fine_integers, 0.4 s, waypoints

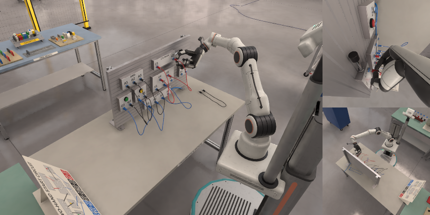R 703 -307 354, 71 71 5, -8 15 -99, 0, tips 25 51 155, 26 77 157, 9 64 89, -14 61 79, -31 59 72. Base. Camera 43 970 1093, 40 -67 -63, -85 -52 1
70350,-30702,35446,-13718,7050,-4953,0,2458,5082,15505,2605,7750,15710,944,6394,8898,-1449,6104,7915,-3105,5926,7224,0,0,0

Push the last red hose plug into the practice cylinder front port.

70394,-30683,35466,-13750,6971,-4921,0,2500,5575,15299,2764,7220,15386,944,6400,8896,-1420,6011,7918,-3030,5904,7285,-33,-61,0
